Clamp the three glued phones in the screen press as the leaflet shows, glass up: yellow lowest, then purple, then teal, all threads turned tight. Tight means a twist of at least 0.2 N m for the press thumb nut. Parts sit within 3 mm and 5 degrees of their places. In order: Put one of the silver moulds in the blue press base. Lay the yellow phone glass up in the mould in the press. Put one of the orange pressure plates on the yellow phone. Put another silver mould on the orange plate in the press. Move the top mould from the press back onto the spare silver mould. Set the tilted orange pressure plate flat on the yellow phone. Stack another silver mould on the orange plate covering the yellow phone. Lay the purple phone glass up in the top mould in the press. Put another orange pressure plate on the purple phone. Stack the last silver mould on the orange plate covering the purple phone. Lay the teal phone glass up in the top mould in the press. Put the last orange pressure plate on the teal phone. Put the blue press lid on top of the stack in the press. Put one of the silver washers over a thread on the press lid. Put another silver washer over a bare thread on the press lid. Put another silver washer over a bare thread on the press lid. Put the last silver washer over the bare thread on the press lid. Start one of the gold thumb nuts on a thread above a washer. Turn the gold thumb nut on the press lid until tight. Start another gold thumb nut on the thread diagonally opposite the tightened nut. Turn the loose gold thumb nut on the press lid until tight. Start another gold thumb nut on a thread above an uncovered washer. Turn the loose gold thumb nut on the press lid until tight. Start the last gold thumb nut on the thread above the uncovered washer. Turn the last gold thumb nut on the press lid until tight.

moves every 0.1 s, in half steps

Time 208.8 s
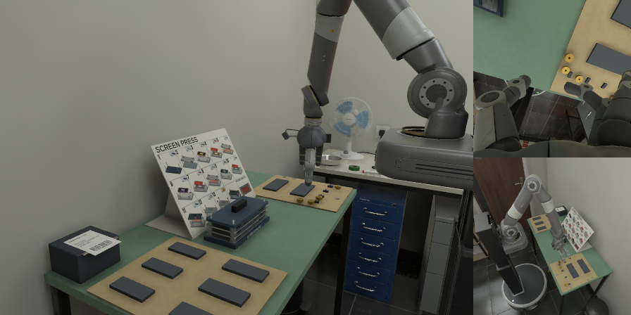C515 R567589541500600500529500596060t500448676i530625657m500530660r470625657e572433493

R588504560502550498500t500512488m500495500
R585506558500546500500t500512484m500495500
R585514558500542500500t500512488m500495500
R585522556500538500500t500509493
R574536552502528500500t500507498
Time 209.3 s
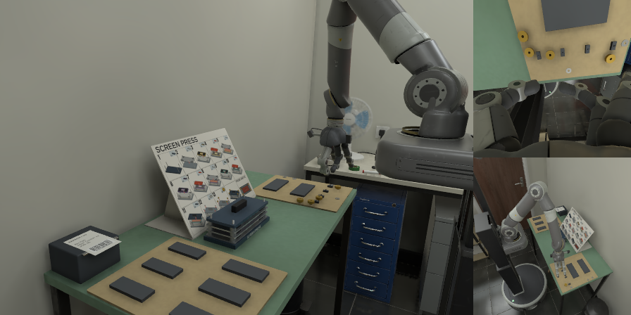C515 R591593557499600500568501574031t500467658i530625657m500522660r470625657e577439508

R563550543502516498500t500505500
R543554528500508498500t500505501
R518546514t500506500
R505528503t500505500
Rt500501500m500498500
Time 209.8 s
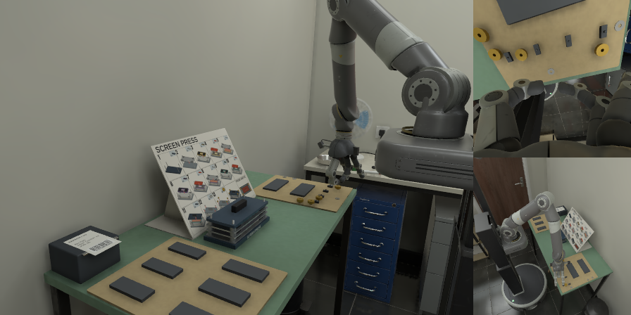C515 R601605564500600499573500568023t500475658i530625657m500521660r470625657e581448523

Rt500502499i500497502m500495498r500498502
Rt500499500i500499500m500499500r500499500
Rt500502500i500501499m500502500
Rm500503501r500501499
Rr500503497
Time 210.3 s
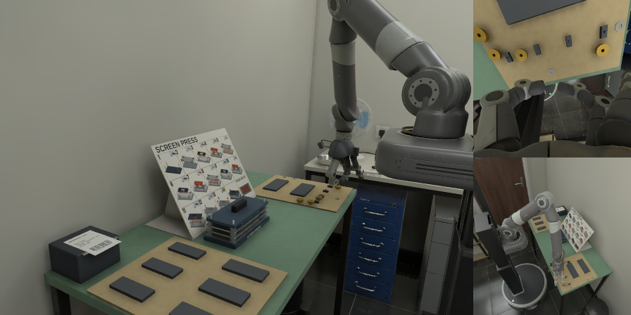C515 R601605564500600500573500568021t500476658i530625656m500520660r470621661e581448523

Rr500503497
Rr500505496
hold
R500502500r500505496
R500516500
R502534500
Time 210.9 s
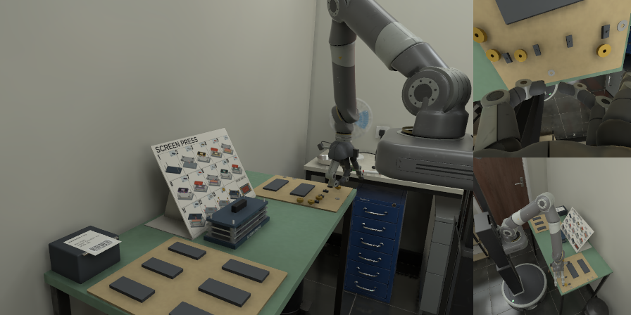C515 R601607564500600500573500568020t500477658i530625656m500520660r470624657e581449524

R502540500
R500538500502500502500
R500534500
R502530500
R500524500
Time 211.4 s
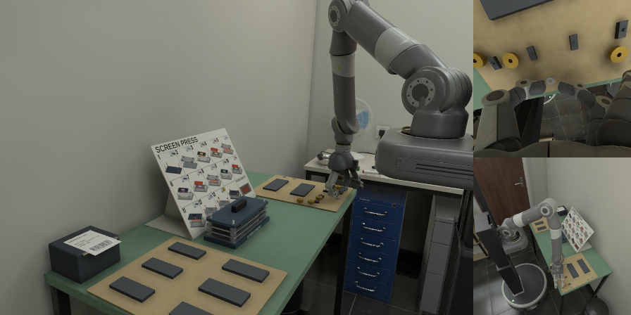C515 R601617564500600500573500568020t500477658i530625656m500520660r470625657e584456531

R500518498
R500514500
R500512500
hold
R500502500
hold
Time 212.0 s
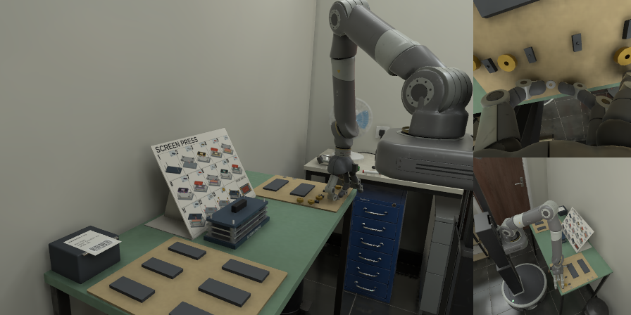C515 R601620564500600500573500568020t500477657i530625656m500520660r470625657e586458534

hold
Rt500505501m500496501
hold
Rm500495500
Rt500504500m500495500
Rt500504500m500495500
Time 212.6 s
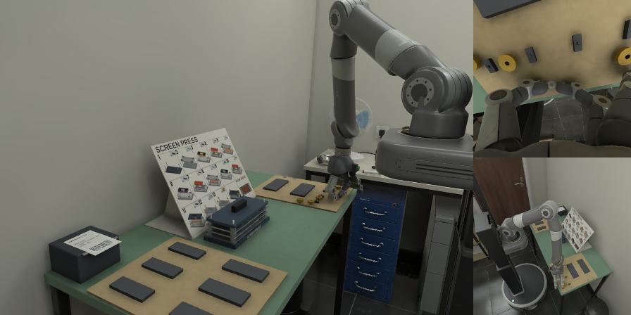C515 R601620563500600500573500568011t500481658i530625656m500516660r470625657e586458534

hold
Rt500499500m500499500
Rt500501498i500497503m500497498r500498502
Rt500502498i500493506m500495497r500493506
Ri500493506
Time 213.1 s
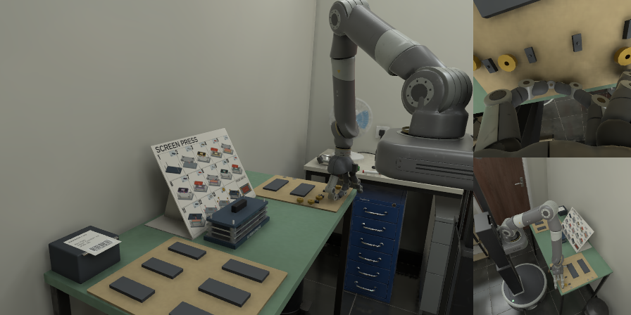C515 R601620564500600500573500568010t500481658i530621660m500514660r470621660e586458534

Ri500492506r500492506
R500498500i500492506r500492506
R500494500i500492506r500492506
R500490500t500503499i500492506r500492505
R500484500i500492505r500493504
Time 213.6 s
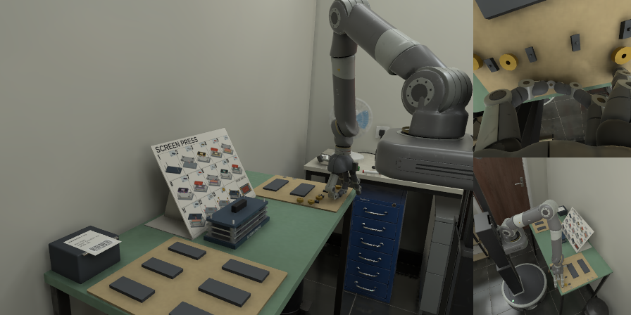C515 R601619564500600501573500568009t500481658i530612667m500514660r470609669e586457533

R500474500i500492505r500495503
R500466498i500492505r500494503
R500460498i500492504r500494503
R498450500
R496434499
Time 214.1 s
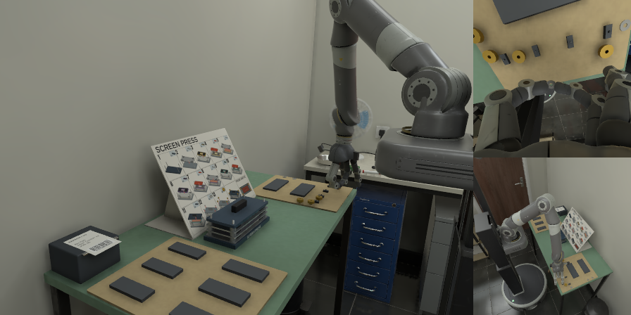C515 R601607564500600501573500568009t500481658i530601673m500514660r470601673e583450526

R485422492
R463418483
R439428472
R420450465
R409472459
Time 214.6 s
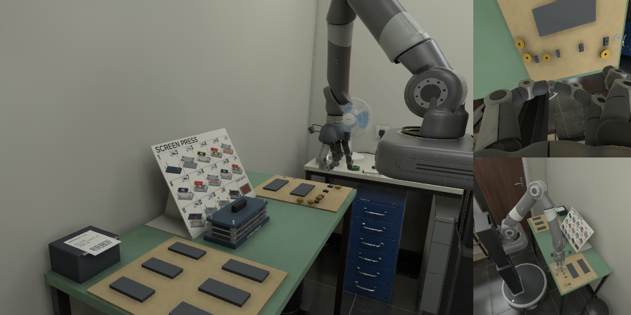C515 R589589558499600501573500568009t500481658i530600673m500514660r470601673e576437505

R403490458
R401498458
R401500458
R403500458
R403500458
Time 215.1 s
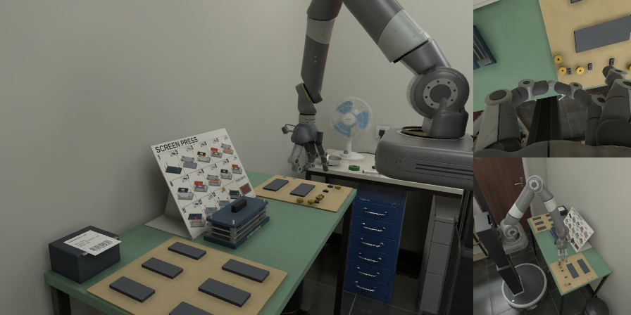C515 R559588545500600501573499568009t500481658i530600673m500514660r470601673e564437489

R403500458e458514448
R403500458e460516447
R403502458
R403500458
R403500458
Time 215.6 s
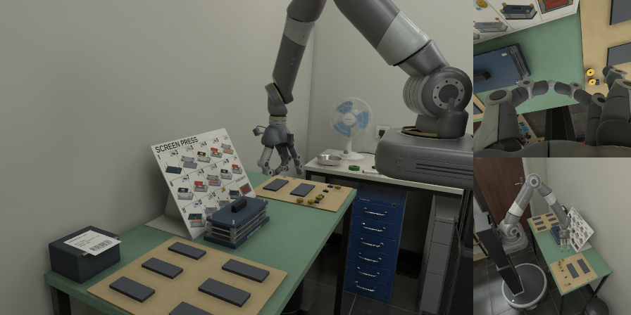C515 R532588533500600501573499568009t500481658i530600673m500514660r470601673e553442474

R403500458
R405504459
R412516462
R429530468
R459540482
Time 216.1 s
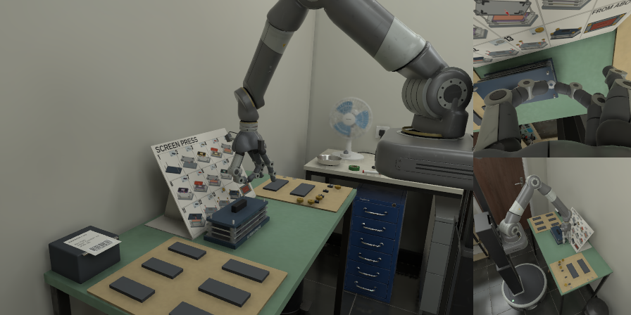C515 R510591523501600501573499568009t500481658i530600673m500514660r470601673e544450464

R483536494
R498518500
hold
hold
hold
hold
